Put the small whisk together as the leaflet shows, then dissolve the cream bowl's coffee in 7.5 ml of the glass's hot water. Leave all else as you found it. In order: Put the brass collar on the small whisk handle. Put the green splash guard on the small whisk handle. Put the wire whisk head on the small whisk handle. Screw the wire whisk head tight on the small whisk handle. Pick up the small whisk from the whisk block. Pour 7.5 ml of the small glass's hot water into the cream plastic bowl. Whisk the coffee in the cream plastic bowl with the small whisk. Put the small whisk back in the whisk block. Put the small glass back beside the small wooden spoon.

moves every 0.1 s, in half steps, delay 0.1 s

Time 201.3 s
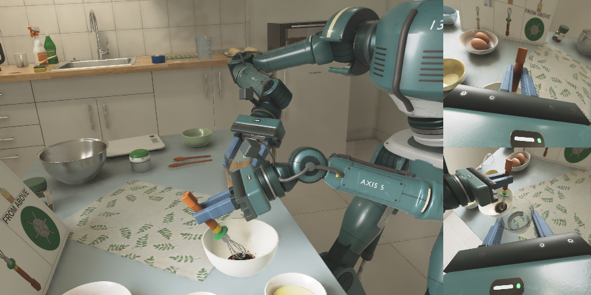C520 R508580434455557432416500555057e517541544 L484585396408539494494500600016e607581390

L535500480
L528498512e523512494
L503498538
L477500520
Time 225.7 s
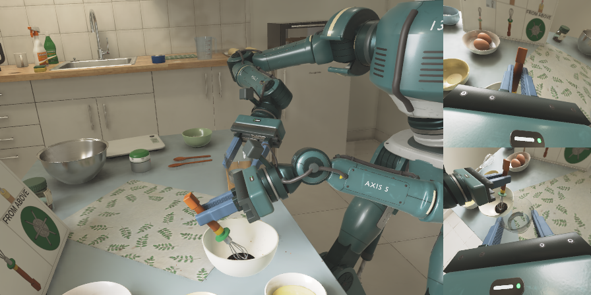C520 R508580434455557431416500555057e516540544 L487585396408539494494500600016e609582389

hold
hold
hold
hold
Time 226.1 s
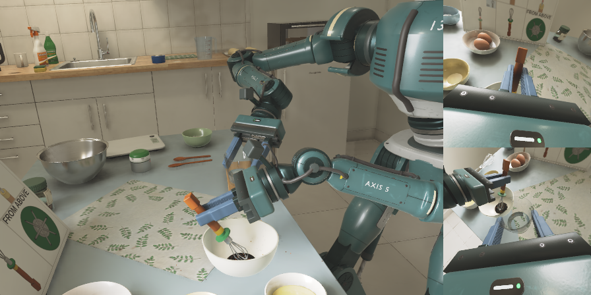C520 R508580434455557431416500555057e516540544 L487585396408539494494500600016e609582389

L514500497
L523502499
L500502514
L472500524
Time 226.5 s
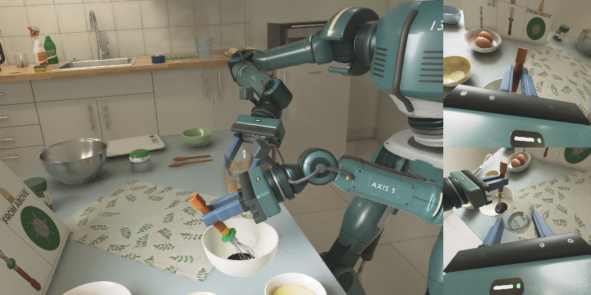C520 R508580433455557431416500555057e516540544 L489585396408539494494500600016e611583390

L469498496
L486500464
L518500474
L539498503
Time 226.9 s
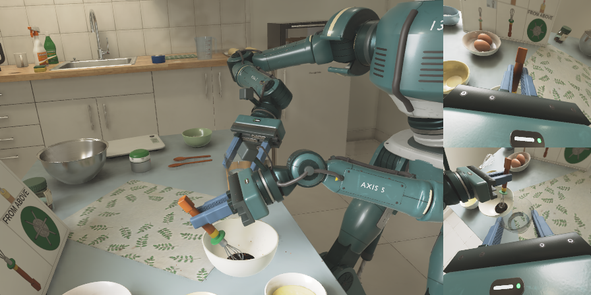C520 R508580433455557431416500555057e516540544 L486585393408539494494500600016e609581388

L515498527
L480500533
L469500503e474482502
L478500468
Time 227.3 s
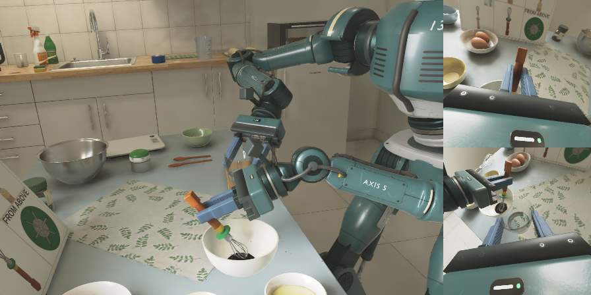C520 R508580434455557431416500555057e516540544 L485585397408539494494500600016e608581390

L513500470
L539500495
L520500523
L488498535
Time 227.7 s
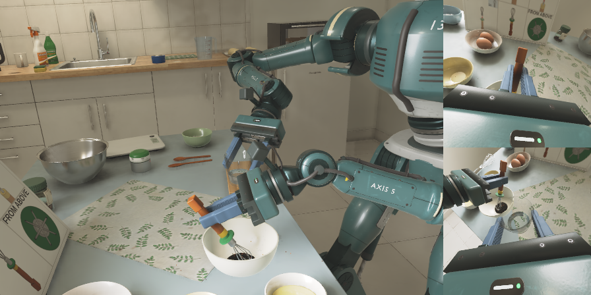C520 R508580433455557431416500555057e516540544 L489585396408539494494500600016e611582388

L470500509
L473500472
L506500470
L536498486
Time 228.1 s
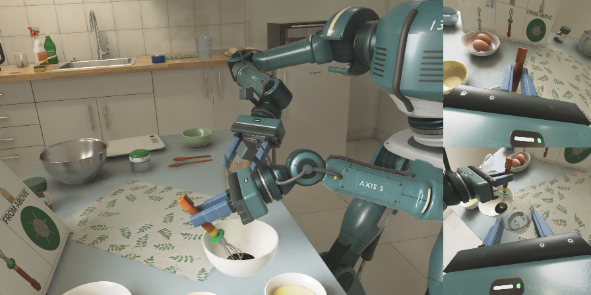C520 R508580433455557431416500555057e516540544 L485585394408539494494500600016e608580388

L526500518
L496500538
L472500517
L467500480
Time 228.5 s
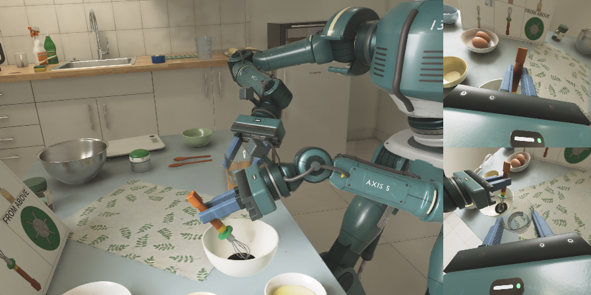C520 R508580434455557431416500555057e516540544 L486585398408539494494500600016e609582391

L500498468
L533500479
L529500510
L503498538
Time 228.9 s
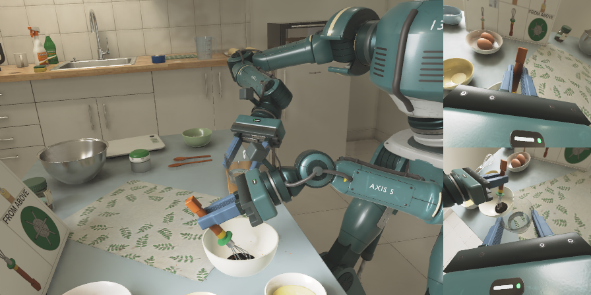C520 R508580433455557431416500555057e516540544 L489585394408539494494500600016e611582388

L475498522
L465502488
L492500468
L528500476
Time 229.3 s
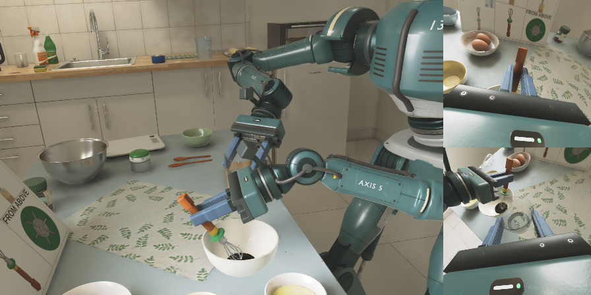C520 R508580433455557431416500555057e516540544 L485585394408539494494500600016e608581389

L532498507
L511498537
L480500525
L463502494
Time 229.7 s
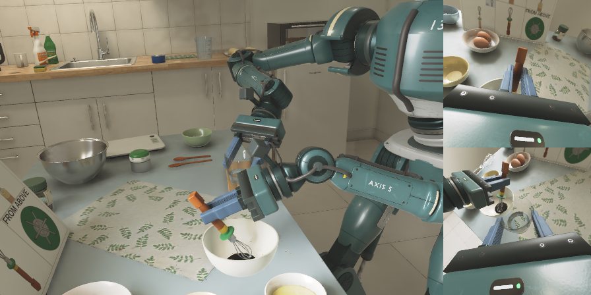C520 R508580434455557431416500555057e516540544 L487585398408539494494500600016e609582391

L487500472
L521498469
L532498500e526510486
L518500534
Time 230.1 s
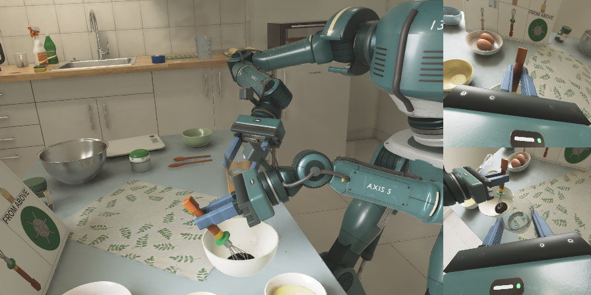C520 R508580433455557431416500555057e516540544 L488585394408539495494500600016e611582388

L485500529
L462500503
L482500476
L516500465
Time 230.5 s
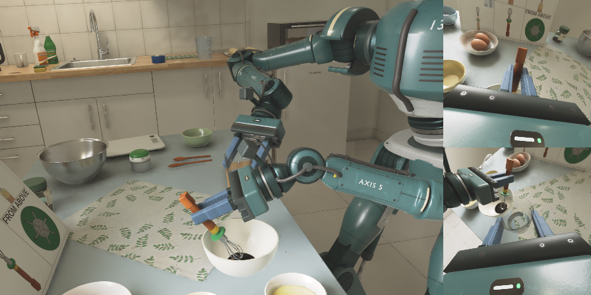C520 R508580434455557431416500555057e516540544 L484585395408539494494500600016e607580389

L531498494
L527500528
L504500522
L482500498
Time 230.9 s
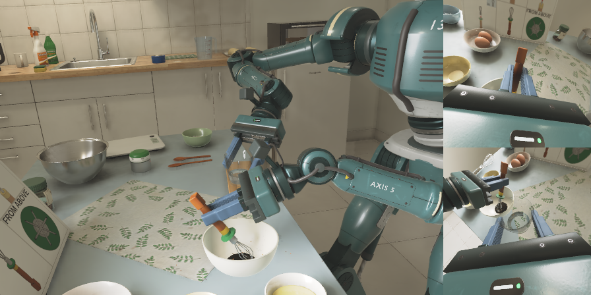C520 R508580434455557431416500555057e516540544 L489585397408539494494500600016e611583389

L482500490
hold
hold
hold
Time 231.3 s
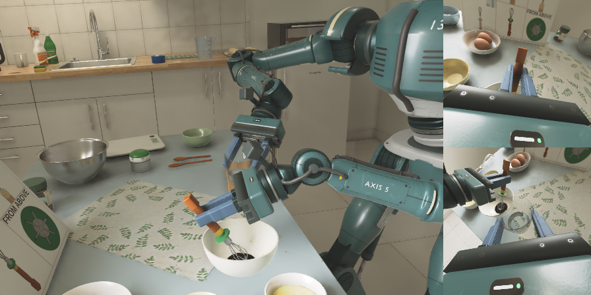C520 R508580434455557431416500555057e516540544 L486585395408539494494500600016e609581389

hold
hold
hold
L494500513
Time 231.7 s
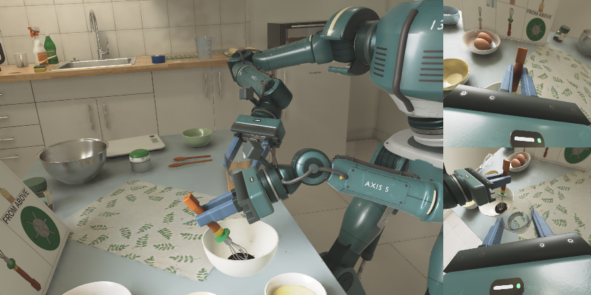C520 R508580434455557431416500555057e516540544 L486585396408539494494500600016e609581389

L490500522
L513498506
L533500484
L509500470
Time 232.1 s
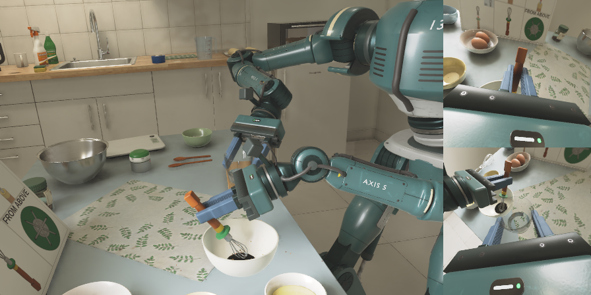C520 R508580434455557431416500555057e516540544 L489585396408539494494500600016e611583389

L473500472
L469500503
L488498535
L518498527
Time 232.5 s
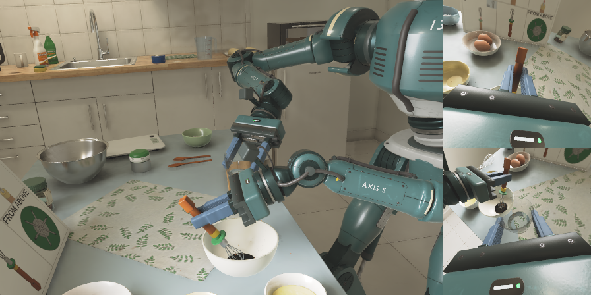C520 R508580434455557431416500555057e516540544 L484585397408539494494500600016e607581390

L538500497
L515502471
L478500468
L470500499
